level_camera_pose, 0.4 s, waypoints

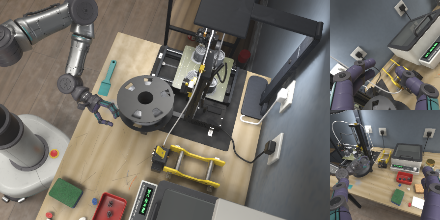R -428 724 207, 93 36 6, 5 2 -100, 83, tips 0 -50 96, 8 49 97, -8 49 97. L -93 967 357, 78 7 -62, -46 74 -49, 23, tips 0 18 96, 8 -17 97, -8 -17 97. Camera 1198, 6 93 37, 100 -7 0
R393681302593536506505502400083t500500500i500500500m500500500 L477742339578507438454574451023t500500500i500500500m500500500

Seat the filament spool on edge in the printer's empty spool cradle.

L475749345580505440462581456058t500519500i500481500m500481500
